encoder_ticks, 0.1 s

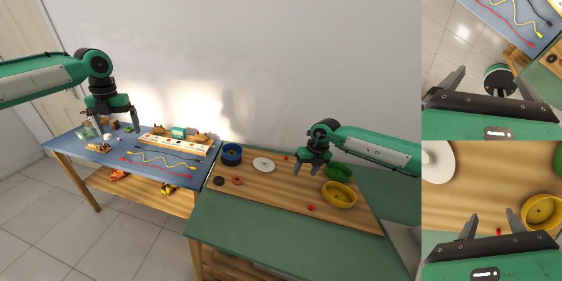R joints 92 68 -95 98 -90 85 -143, 572 -447 105, 1 0 -100, -13 -99 -1, 61. L joints 115 42 -100 87 108 -98 44, 632 261 315, 0 0 -100, 0 -100 0, 110. Torso joints 578. Base. Camera 143 -9 587, 82 -8 -56, -9 -100 0
3089,2826,965,3169,1021,3019,426,61,3361,2526,907,3034,3280,934,2552,110,578,0,0,2048

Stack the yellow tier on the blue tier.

3074,2908,967,3199,1012,3008,364,61,3361,2525,907,3034,3279,934,2552,110,578,0,0,2048
